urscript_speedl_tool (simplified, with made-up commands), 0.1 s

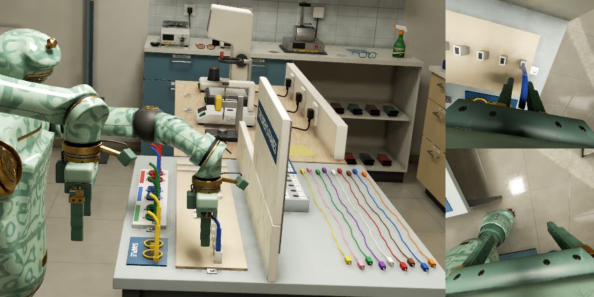R -226 523 1271, 0 100 0, 6 0 -100, 110. L 3 689 1616, 3 100 0, 6 0 -100, 26. Base. Camera 751, 2 28 96, 100 -6 0

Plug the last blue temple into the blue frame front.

right: speedl(in_tool([0.000, 0.000, 0.000, 0.00, 0.00, 0.00]), a=5)
right: rq_move(0)
left: speedl(in_tool([0.074, 0.004, 0.000, 0.00, 0.00, 0.00]), a=5)
left: rq_move(195)
set_base([0.000, 0.000, 0.00])
